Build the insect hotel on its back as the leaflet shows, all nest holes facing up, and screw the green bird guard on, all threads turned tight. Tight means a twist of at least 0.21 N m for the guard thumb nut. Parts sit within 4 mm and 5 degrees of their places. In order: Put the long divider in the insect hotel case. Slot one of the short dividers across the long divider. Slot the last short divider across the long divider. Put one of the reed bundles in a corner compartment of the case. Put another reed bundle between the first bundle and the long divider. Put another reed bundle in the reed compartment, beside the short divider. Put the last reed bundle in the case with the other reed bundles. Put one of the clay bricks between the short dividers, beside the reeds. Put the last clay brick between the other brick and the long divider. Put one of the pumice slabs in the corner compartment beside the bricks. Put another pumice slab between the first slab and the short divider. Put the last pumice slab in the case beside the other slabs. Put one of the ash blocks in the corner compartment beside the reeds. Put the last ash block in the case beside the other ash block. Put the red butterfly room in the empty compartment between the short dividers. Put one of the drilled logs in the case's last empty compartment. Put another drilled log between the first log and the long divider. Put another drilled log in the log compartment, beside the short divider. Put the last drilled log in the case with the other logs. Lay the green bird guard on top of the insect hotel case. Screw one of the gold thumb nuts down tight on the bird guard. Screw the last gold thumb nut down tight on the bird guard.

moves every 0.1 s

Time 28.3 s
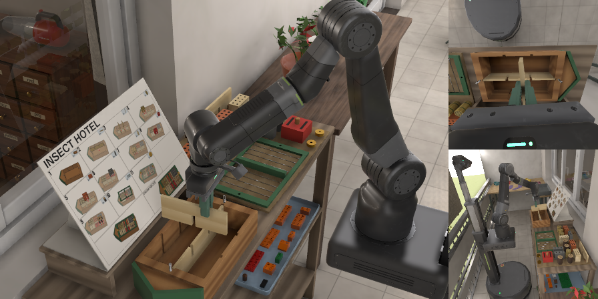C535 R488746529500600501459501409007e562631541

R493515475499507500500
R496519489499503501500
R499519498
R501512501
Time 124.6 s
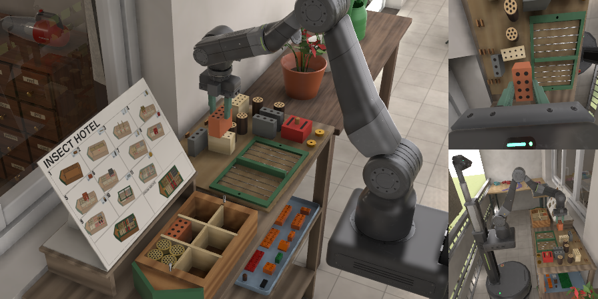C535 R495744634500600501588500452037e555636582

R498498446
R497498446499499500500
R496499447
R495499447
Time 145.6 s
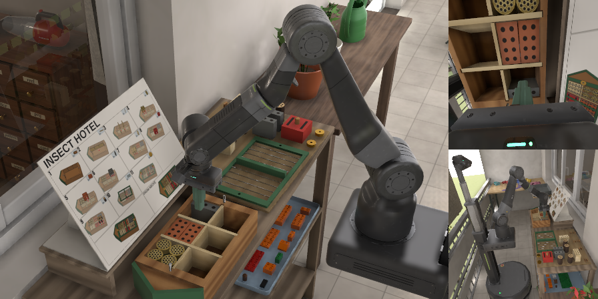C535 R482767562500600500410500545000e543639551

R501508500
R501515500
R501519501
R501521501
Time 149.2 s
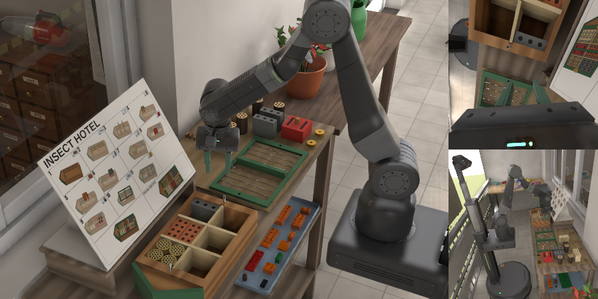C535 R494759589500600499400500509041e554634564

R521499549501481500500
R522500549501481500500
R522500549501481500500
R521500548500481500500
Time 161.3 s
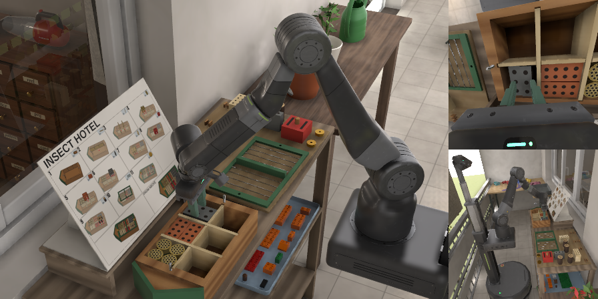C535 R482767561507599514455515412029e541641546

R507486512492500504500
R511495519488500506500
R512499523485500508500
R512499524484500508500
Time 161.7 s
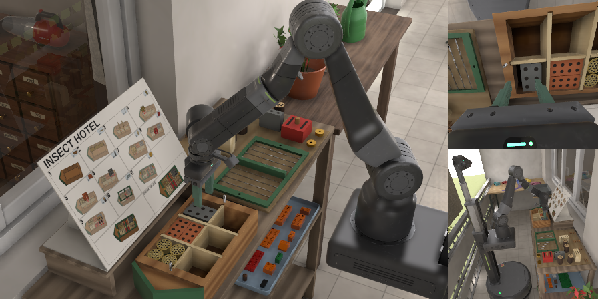C535 R486764568498600497455497411050e547637555

R511500522485500507500
R510502518488500506500
R506508511493500504500
R503514504
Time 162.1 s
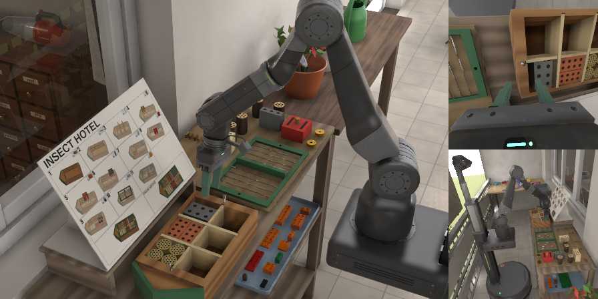C535 R489765576489597479456477413050e549636564

R501517500
R501517499
R501515500
R501513500
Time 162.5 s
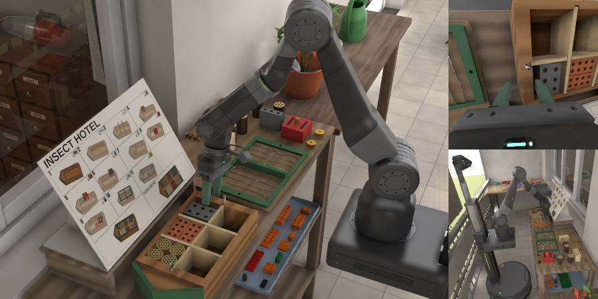C535 R489773576489597479456477413050e544639565

R501510499
R501508498
R500508497
R500508498
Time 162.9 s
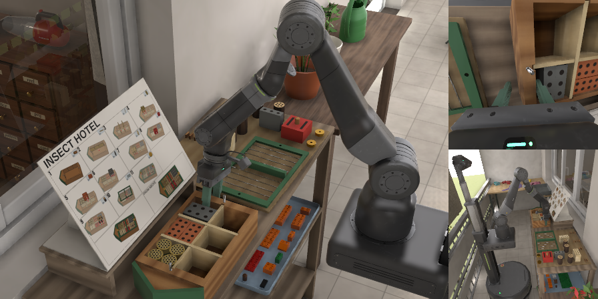C535 R489777575489597479456477413050e540642565

R500508498
R500508498
R500508498
R500507498
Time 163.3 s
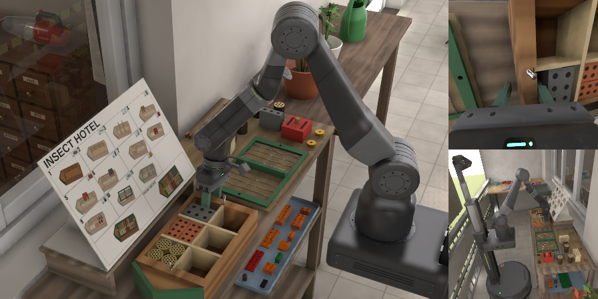C535 R489781574489597479456477413050e537644565

R500507498
R500508498
R500506497
R500502497
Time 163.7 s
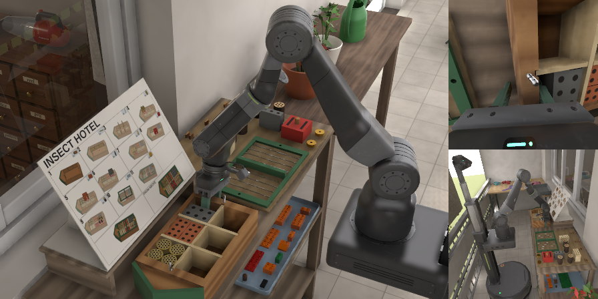C535 R488784574489597479456477413050e535646565

R500500498
hold
hold
R501493501
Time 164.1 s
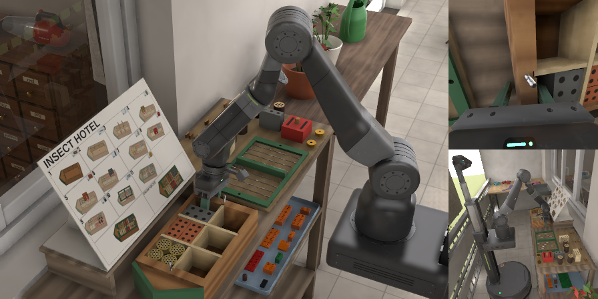C535 R488784573489597479456477413050e535646565

R502485502
R503478502
R502475501
R501473500
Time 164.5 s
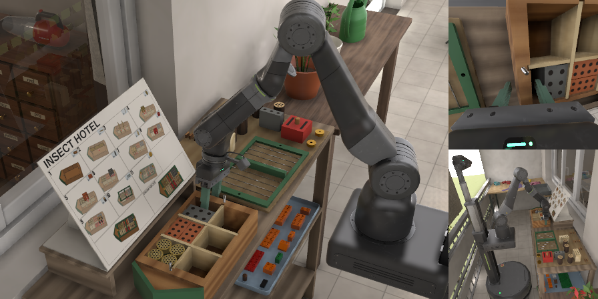C535 R488775574489597479456477413050e541641564

R501472500
R501466501
R503461506500500500484
R510472522501500499500
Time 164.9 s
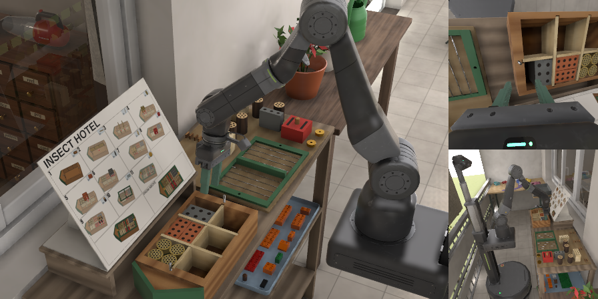C535 R489760576489597480456477413050e552634563

R518487540502500499500
R521497548502500499500
R522499550503500498500
R521500550503501498500
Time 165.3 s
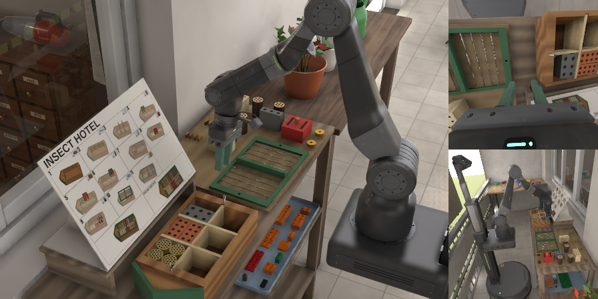C535 R498758597491598483455481413034e557633570

R521500549503501498500
R522500549503500498500
R522500549504500499500
R522500549504500499500
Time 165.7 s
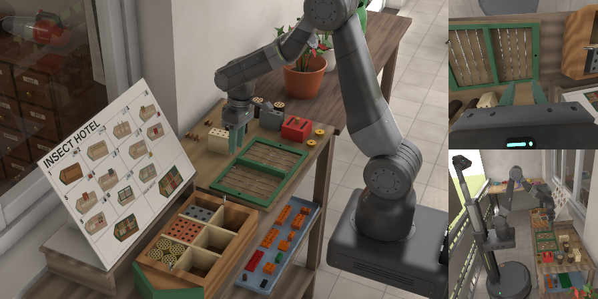C535 R506758616493599486454485412034e558634580

R521500549503501498500
R521500549503501498500
R521500549503500498500
R522500549504500499500
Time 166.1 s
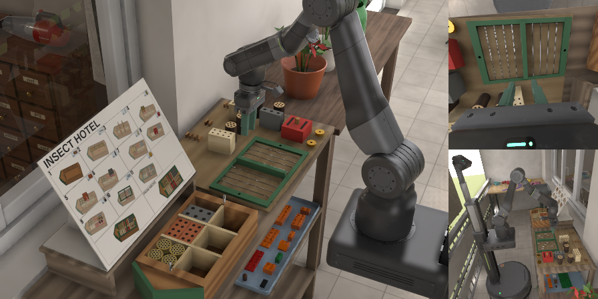C535 R517758640496599491453490412034e560636590

R522500549504501499500
R522500548503501498500
R521499548503500498500
R521499549504500499500
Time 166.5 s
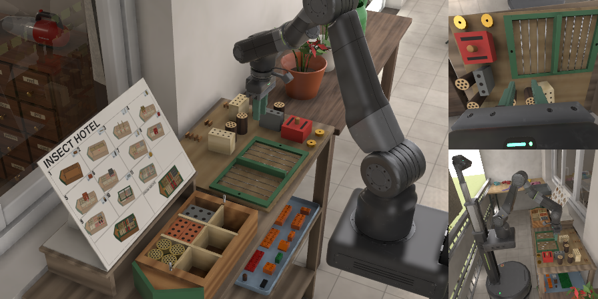C535 R526759662498600495453494412034e561640601

R521499548504501499500
R521500548503501498500
R520503545503500498500
R515511532
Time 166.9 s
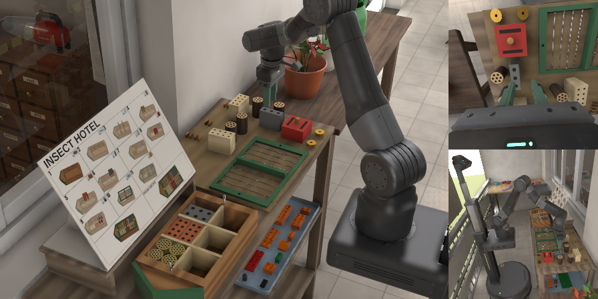C535 R535760683500600499452499412034e563646612

R509517518502500500500
R503512507
hold
hold
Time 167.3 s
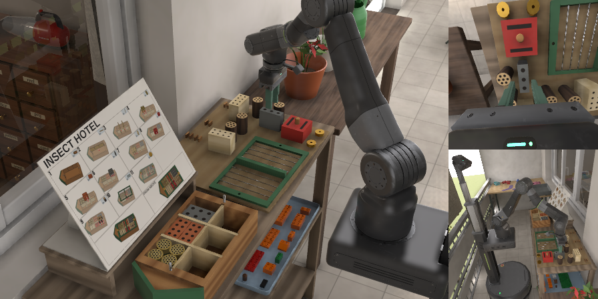C535 R537764686500600500452500412034e562650617

hold
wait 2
R500499498
R500499497
hold
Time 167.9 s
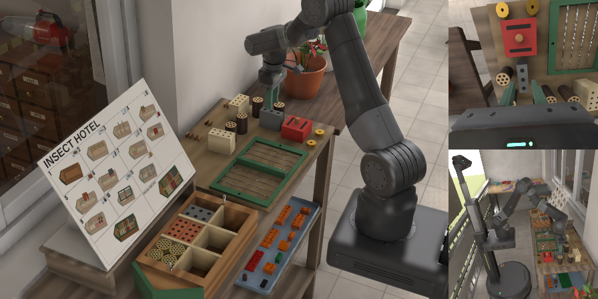C535 R536764686500600500452500412034e562649616

hold
R500499499
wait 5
R501508499
R501517499500501500500
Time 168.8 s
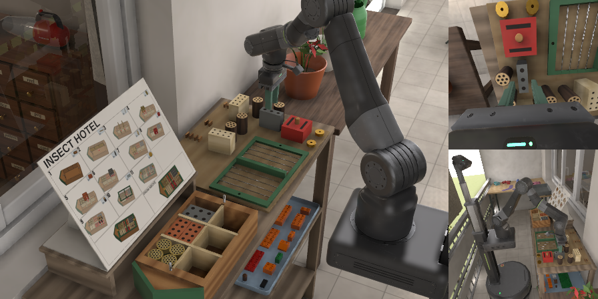C535 R536766686500600500452500412034e562650617

R500518499
R500514498
R501507498
R501502499
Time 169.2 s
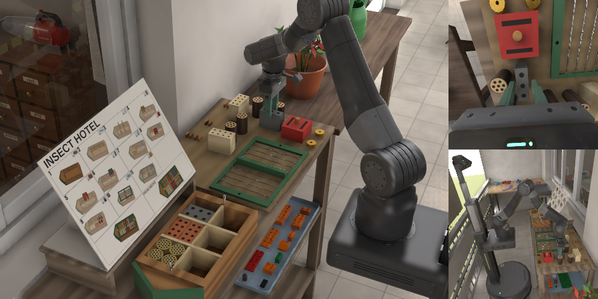C535 R536772686500600500451500413034e560653619

hold
R500499499500500500466
hold
hold
hold
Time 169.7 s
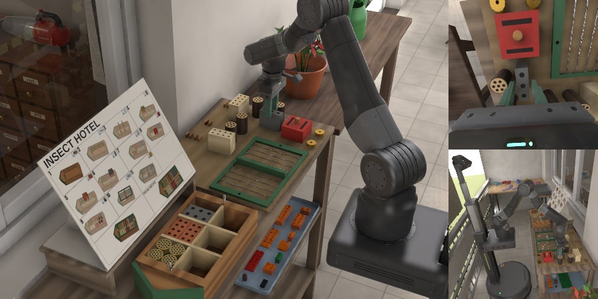C535 R536772686500600500451499413025e560653620

hold
hold
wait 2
R501486498
R501471498
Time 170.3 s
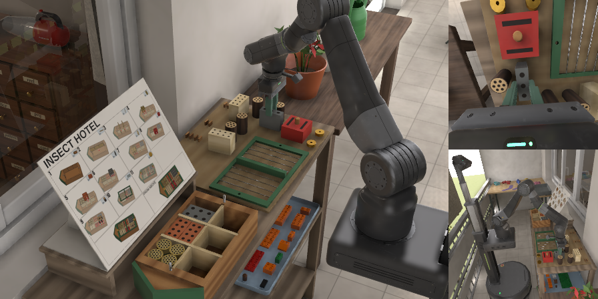C535 R536770686500600499451499413024e561652619

R501457499
R500450498
R496450490
R492458479
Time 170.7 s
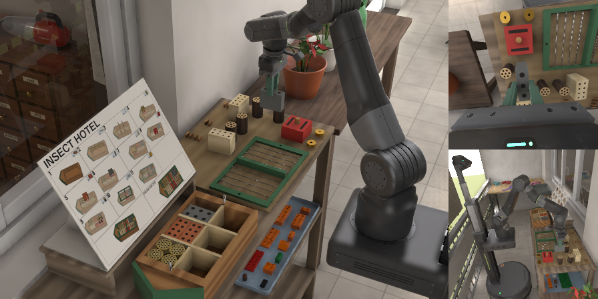C535 R536750684500600500451500413024e566644610

R486475465
R481491454500499500500
R479498450
R480499450
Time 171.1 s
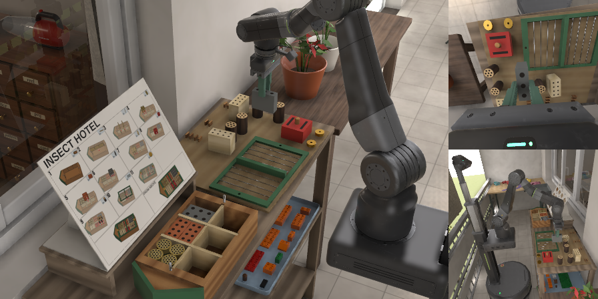C535 R529744669500600500452500412024e566637597

R480499450
R480499449500499500500
R480499449
R480499450
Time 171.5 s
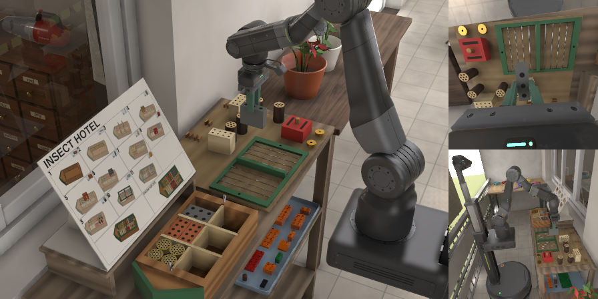C535 R518744644500600501452501412024e566632585

R480499451
R480499450
R480499450499499500500
R480499450
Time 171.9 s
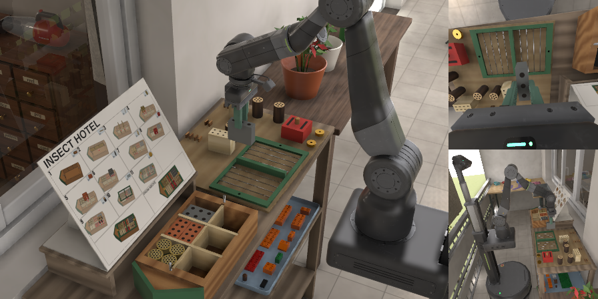C535 R509744623500600501453501412024e566630575

R480499450
R480499451
R480500451
R480500451500499501500
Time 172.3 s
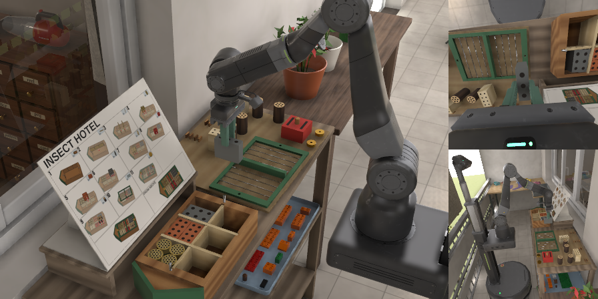C535 R501744604501600500453501412024e564629566

R480499450
R480499450499499500500
R479499451
R480501454
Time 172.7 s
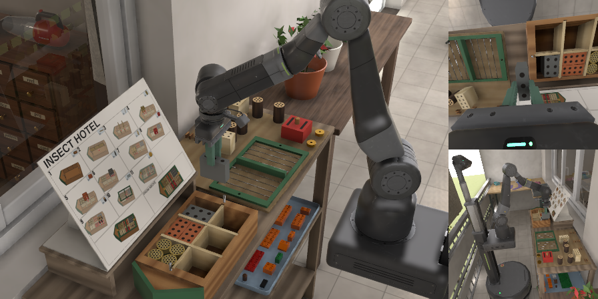C535 R490744579501600501454501411024e561630558

R485508465
R492515478
R496519491
R499519498
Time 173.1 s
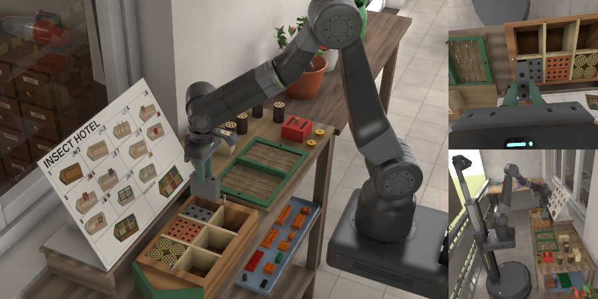C535 R485750568501600500454500411024e556632554

R501512501
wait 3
R501499500
hold
hold
R502499501
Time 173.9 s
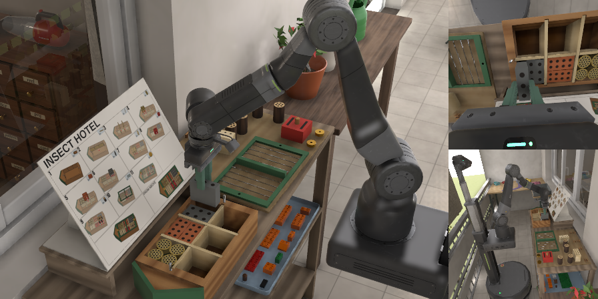C535 R485753568500600500454500411024e554633554

hold
hold
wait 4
R501502501500500500506
R500504501
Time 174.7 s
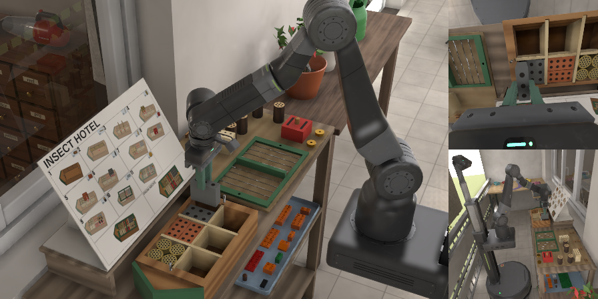C535 R486754568500600500454500411024e553633554

R500506500
R501507500
R501508500
R501509500
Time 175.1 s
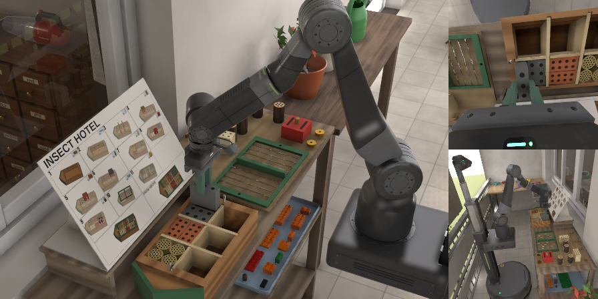C535 R485756568501600500454500411024e551635554

R502515500
R502520500
R501520500
R500518500
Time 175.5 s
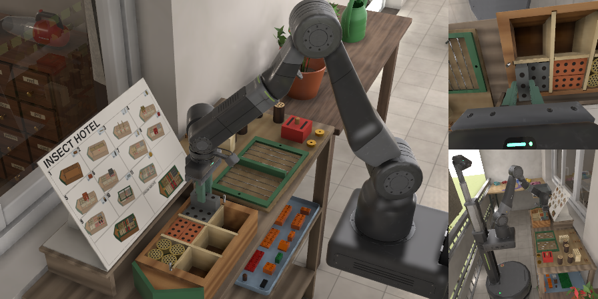C535 R486765568501600500454500411024e546638554

R501512500
R502506501
R501502501
R501500500
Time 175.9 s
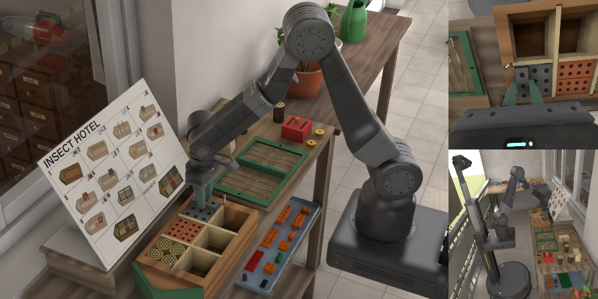C535 R485769569501600500454500411024e543639554

hold
hold
R501500500500500500510
hold
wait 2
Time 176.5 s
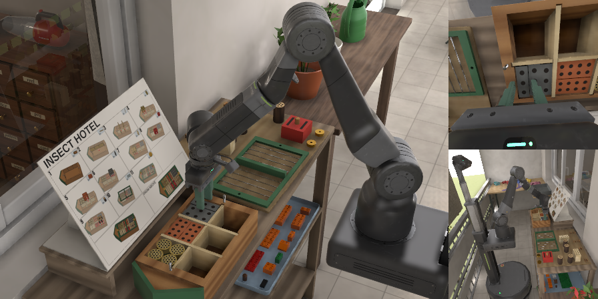C535 R485769568500600500454501411034e543639554

hold
hold
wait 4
R502486501
R502474504500500500510
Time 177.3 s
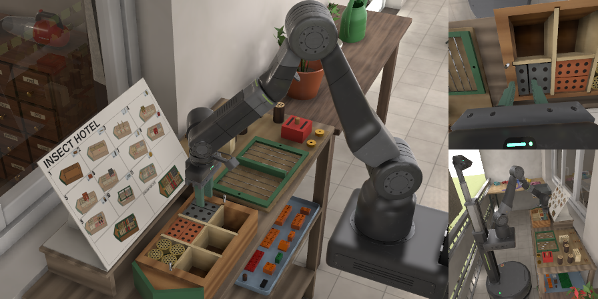C535 R485765569501600500454500411034e545638554

R504474520
R505482539500499500500
R506491550
R507497553500499500500
